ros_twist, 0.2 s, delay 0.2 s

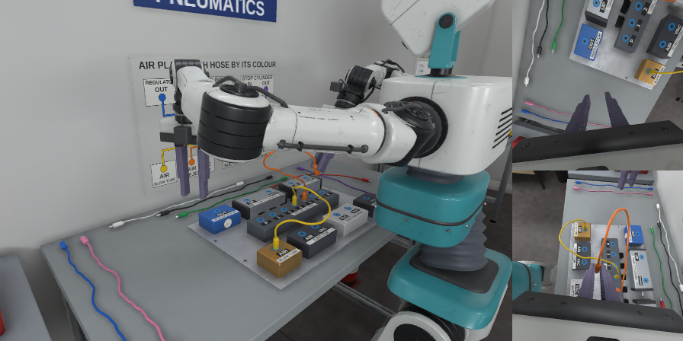R 297 103 189, 10 49 -86, 99 -17 1, 13. L 418 421 171, 0 0 -100, -89 -46 0, 36. Base. Camera -167 799 462, 67 -66 -33, -70 -71 1

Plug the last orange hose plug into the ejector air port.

right_twist: {linear: {x: -0.053, y: 0.155, z: -0.129}, angular: {x: 0.61, y: -0.04, z: 0.26}}
right_gripper: {position: 0.000}
left_twist: {linear: {x: 0.000, y: 0.000, z: 0.000}, angular: {x: 0.00, y: 0.00, z: 0.00}}
left_gripper: {position: 0.036}
cmd_vel: {linear: {x: 0.000, y: 0.000}, angular: {z: 0.00}}
